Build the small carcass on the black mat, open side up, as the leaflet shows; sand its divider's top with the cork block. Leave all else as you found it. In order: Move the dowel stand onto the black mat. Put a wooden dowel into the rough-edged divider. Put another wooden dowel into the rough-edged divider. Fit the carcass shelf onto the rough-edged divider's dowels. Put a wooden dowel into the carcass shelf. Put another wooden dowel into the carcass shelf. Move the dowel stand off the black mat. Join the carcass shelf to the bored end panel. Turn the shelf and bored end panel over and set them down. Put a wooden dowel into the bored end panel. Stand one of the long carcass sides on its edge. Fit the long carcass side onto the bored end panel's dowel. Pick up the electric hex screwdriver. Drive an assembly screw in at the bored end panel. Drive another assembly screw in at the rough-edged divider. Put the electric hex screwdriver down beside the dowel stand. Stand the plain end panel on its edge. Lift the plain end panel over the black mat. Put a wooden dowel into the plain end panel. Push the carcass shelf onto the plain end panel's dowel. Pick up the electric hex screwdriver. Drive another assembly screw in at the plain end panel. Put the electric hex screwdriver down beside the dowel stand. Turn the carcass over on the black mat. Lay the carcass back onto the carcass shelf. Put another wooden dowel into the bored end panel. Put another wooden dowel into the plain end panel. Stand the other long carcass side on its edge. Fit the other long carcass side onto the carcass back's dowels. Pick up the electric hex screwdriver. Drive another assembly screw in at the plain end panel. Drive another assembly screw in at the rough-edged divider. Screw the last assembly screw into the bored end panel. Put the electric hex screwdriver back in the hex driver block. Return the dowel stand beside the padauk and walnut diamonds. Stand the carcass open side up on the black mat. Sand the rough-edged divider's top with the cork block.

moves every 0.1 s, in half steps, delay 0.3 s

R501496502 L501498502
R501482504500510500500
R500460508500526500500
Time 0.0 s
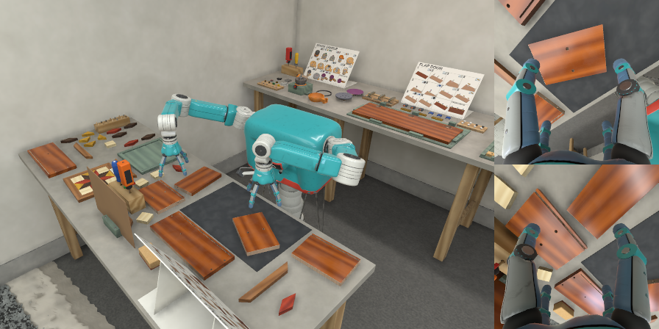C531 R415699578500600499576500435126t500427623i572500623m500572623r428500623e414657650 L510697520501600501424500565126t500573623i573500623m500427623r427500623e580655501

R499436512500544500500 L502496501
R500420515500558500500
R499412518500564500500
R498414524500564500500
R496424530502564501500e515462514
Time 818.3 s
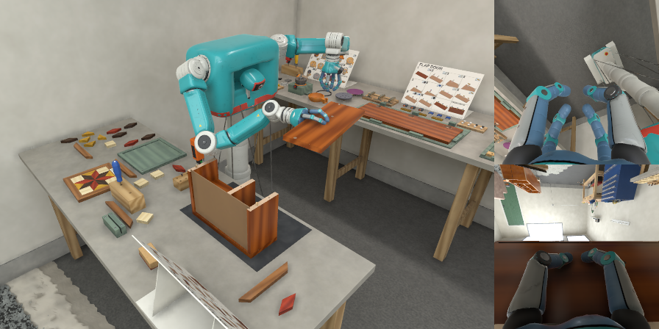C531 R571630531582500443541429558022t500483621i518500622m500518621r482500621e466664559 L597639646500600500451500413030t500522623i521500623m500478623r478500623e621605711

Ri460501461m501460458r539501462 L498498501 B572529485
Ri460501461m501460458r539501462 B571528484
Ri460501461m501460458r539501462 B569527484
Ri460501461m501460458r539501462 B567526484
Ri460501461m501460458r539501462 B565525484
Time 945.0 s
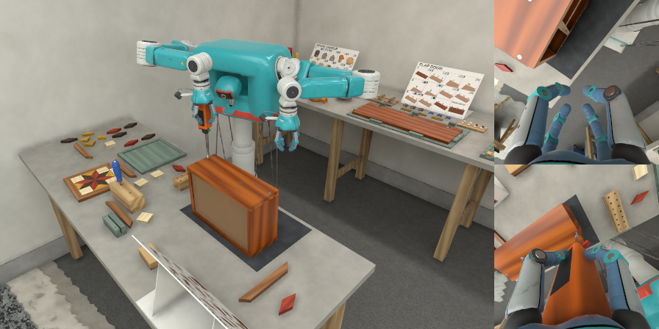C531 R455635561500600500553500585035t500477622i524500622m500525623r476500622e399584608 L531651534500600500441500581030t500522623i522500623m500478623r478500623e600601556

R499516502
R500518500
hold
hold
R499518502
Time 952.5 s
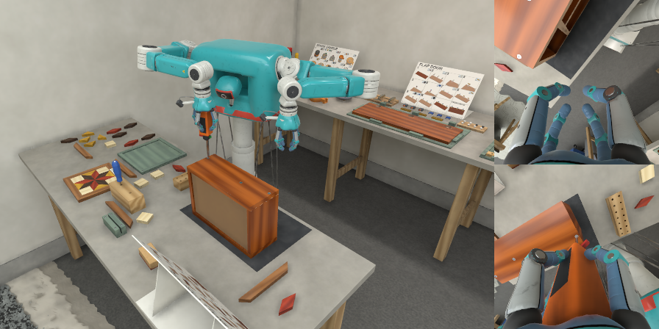C531 R455643562500600500544500590035t500477622i524500622m500525623r476500622e399589607 L531651534500600500441500581030t500522623i522500623m500478623r478500623e600601556

hold
R499498502500500500500
R499494502
R499482502
R495470503500504500500
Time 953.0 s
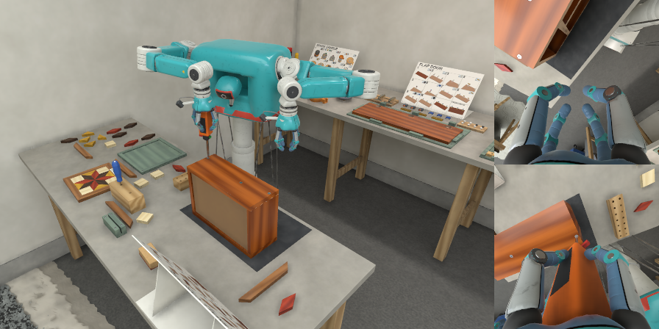C531 R455643561500600500542500591035t500477622i524500622m500525623r476500622e399589607 L531651534500600500441500581030t500522623i522500623m500478623r478500623e600601556

R472476503499516502500
R443494504501532502500
R414520505502548501500
R397542506500558500500e425516534
R390550509499562502500e426518539
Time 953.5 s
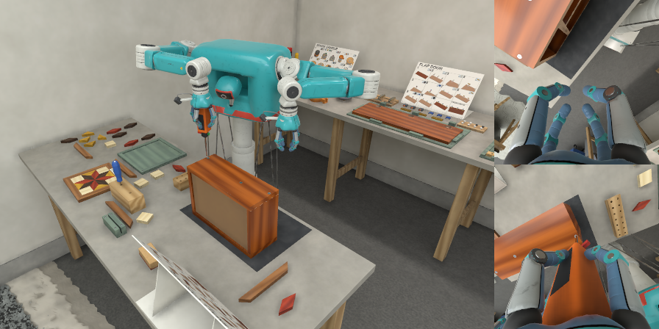C531 R451639562500600500550500587035t500477622i524500622m500525623r476500622e394588609 L532651534500600500441500581030t500522623i522500623m500478623r478500623e600601556

R390550509499564502500e432522540
R391550507500564500500e438524542
R391550507500562500500
R388550508501562502500
R390550509501562502500
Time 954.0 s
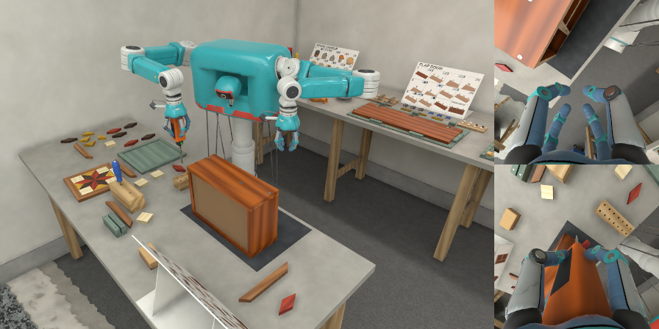C531 R422652563500600500589500546035t500477622i524500622m500525623r476500622e374594620 L531651534500600500441500581030t500522623i522500623m500478623r478500623e600601556

R393550507499562502500
R393550507499562502500
R391550507500562500500e474526530
R393548505500560500500e481524524
R410540505499552502500e487524519
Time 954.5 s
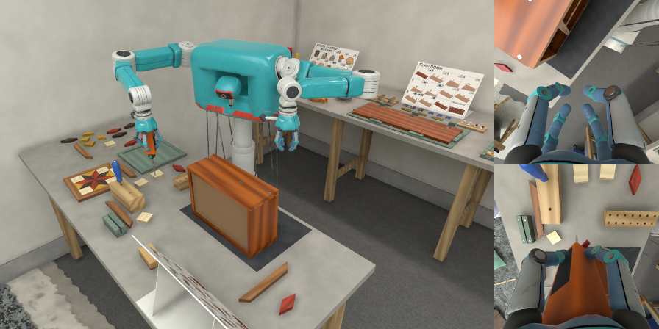C531 R391668564500600501599500488035t500477622i524500622m500525623r476500622e363602631 L531651534500600500441500581030t500522623i522500623m500478623r478500623e600601556

R433530505499540502500e492518514
R464512505499522502500
L501498502
hold
R504496501
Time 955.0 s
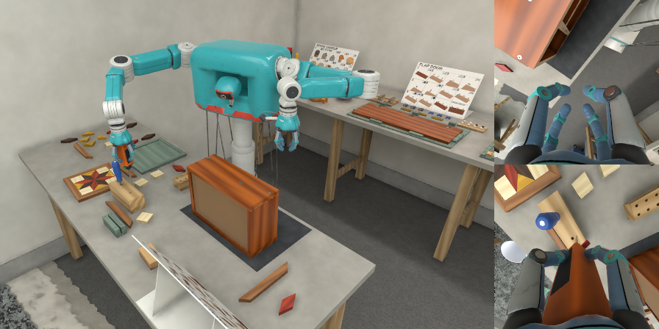C531 R367680565500600501583500444035t500477622i524500622m500525623r476500622e360607635 L531651534500600500441500581030t500522623i522500623m500478623r478500623e600601556

R502496499
R503496488
R505498481498500499500
R508506477
R507514481
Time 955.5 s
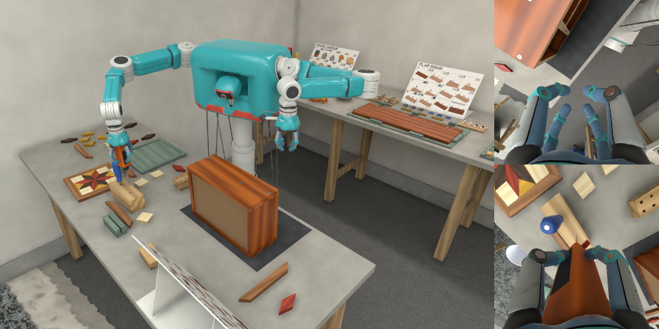C531 R366680565500600501582501443035t500477622i524500622m500525623r476500622e360608634 L531651534500600500441500581030t500522623i522500623m500478623r478500623e600601556

R503514490
R501510498
R501502502
hold
hold
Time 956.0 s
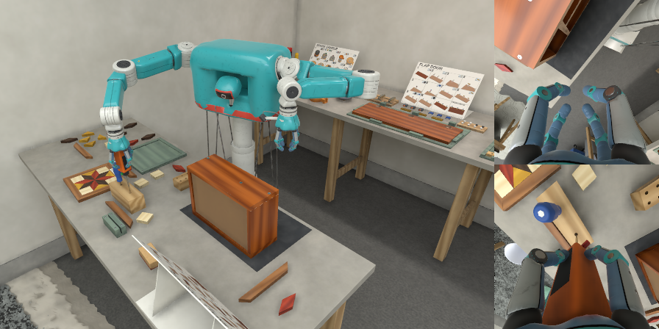C531 R367684560500600501582500443035t500477622i524500622m500525623r476500622e364611630 L531651534500600500441500581030t500522623i522500623m500478623r478500623e600601556

R499496502498500499500
hold
hold
hold
R502498501
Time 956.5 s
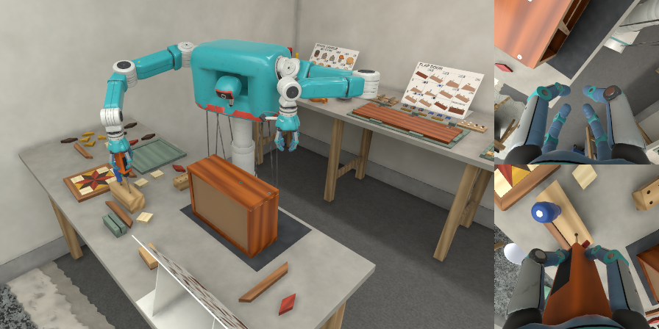C531 R367684560500600500582500443035t500477622i524500622m500525623r476500622e363611630 L531651534500600500441500581030t500522623i522500623m500478623r478500623e600601556

R502504501
R501506502
R501494502
hold
hold
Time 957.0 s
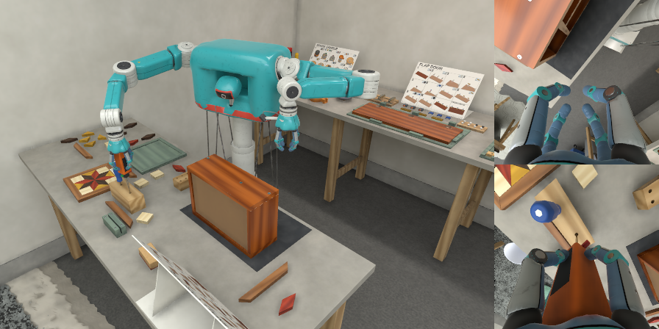C531 R367685560500600500582500443035t500477622i524500622m500525623r476500622e364612630 L531651534500600500441500581030t500522623i522500623m500478623r478500623e600601556

R501496502
hold
hold
R499498502
R498500501
